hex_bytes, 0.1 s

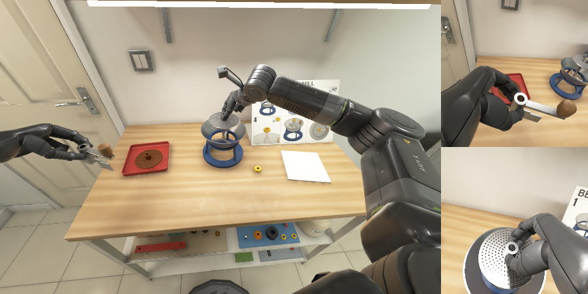R 20 338 546, -43 90 5, 10 -1 99, 17, tips 15 32 124, 23 65 125, 6 63 125, -10 43 56, -22 42 51. L -340 287 290, 68 71 17, 25 0 -97, 17, tips 15 -31 123, 23 -64 125, 6 -63 124, -11 -43 56, -22 -42 51. Base. Head -20 41. Camera 548, 1 68 73, 100 -1 0

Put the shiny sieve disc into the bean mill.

7F380081B800800800F98800800800800800800800800800800800800800800800800800800800800800FA3800800800800800800800800800800800800800800800800800800800800
